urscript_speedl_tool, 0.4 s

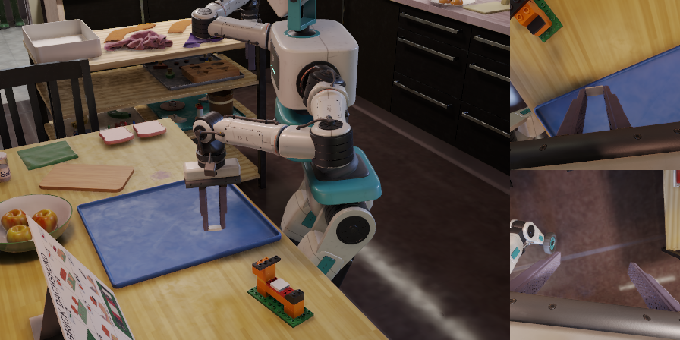R -30 705 2265, 0 100 0, -9 0 100, 128. L -114 809 1275, -1 100 0, -98 -1 -19, 31. Base. Camera 1682, -1 46 89, 100 2 0

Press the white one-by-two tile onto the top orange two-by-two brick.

speedl(in_tool([0.000, 0.000, 0.000, 0.00, 0.00, 0.00]), a=5) # right
rq_move(0) # right
speedl(in_tool([0.172, -0.102, -0.056, 0.00, -0.01, -0.68]), a=5) # left
rq_move(213) # left
set_base([0.000, 0.000, 0.000])
